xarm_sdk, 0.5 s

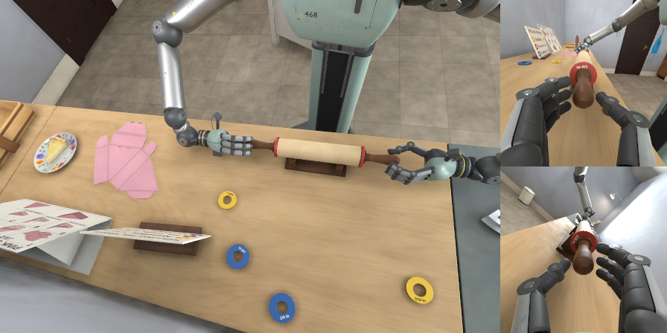R 435 -151 80, -21 98 -1, 65 14 75, 40, tips 0 -30 145, 23 27 147, 0 28 147, -23 27 146. L 343 280 79, 20 -98 -5, -98 -20 0, 38, tips 0 28 144, 23 -27 146, 0 -28 147, -23 -27 147. Base. Camera 776 148 806, -32 -32 -89, -42 89 -17
right.set_servo_cartesian([434.7, -151.2, 80.2, 90.6, -41.4, -168.4])
right.set_gripper_position(268)
right.move_thumb(0.0, -29.8, 144.7)
right.move_index(23.0, 27.2, 146.8)
right.move_middle(0.0, 27.7, 146.7)
right.move_ring(-23.0, 26.7, 146.1)
left.set_servo_cartesian([343.3, 279.6, 78.6, -178.9, -87.3, -79.5])
left.set_gripper_position(258)
left.move_thumb(0.0, 28.4, 144.5)
left.move_index(23.0, -26.7, 146.2)
left.move_middle(0.0, -27.6, 147.0)
left.move_ring(-23.0, -26.8, 146.5)
base.move(0.0, 0.0, 0.0)

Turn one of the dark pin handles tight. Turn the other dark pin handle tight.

right.set_servo_cartesian([435.1, -150.9, 79.5, 90.7, 22.1, -168.3])
right.set_gripper_position(209)
right.move_thumb(0.0, -24.8, 144.7)
right.move_index(23.0, 22.2, 146.5)
right.move_middle(0.0, 22.6, 146.7)
right.move_ring(-23.0, 22.8, 146.1)
left.set_servo_cartesian([343.9, 279.7, 78.3, -267.5, -26.0, 10.5])
left.set_gripper_position(206)
left.move_thumb(0.0, 24.4, 144.5)
left.move_index(23.0, -22.7, 146.2)
left.move_middle(0.0, -22.5, 146.6)
left.move_ring(-23.0, -21.9, 146.6)
base.move(0.0, -0.1, 0.0)
